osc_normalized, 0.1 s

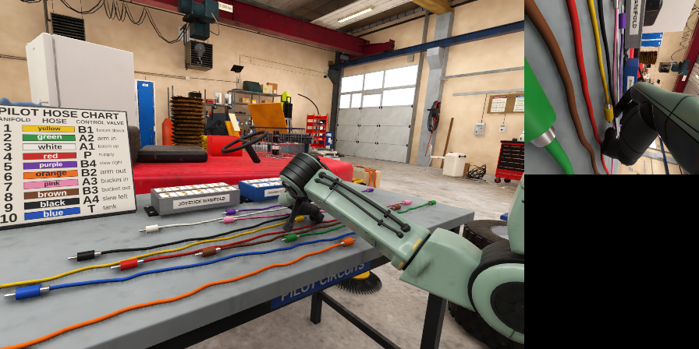R 552 -162 857, -9 -78 -62, 99 -14 3, 12, tips 22 35 128, 23 81 131, 8 52 90, -13 48 80. Camera 133 435 1100, 71 -68 -18, -69 -73 4

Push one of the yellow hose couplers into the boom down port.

[0.001, 0.032, 0.001, 0.000, 0.000, 0.000, 0.81, 0.000, 0.000, 0.000, -0.001, -0.007, -0.006, 0.000, 0.000, 0.000, 0.000, 0.000, 0.000]
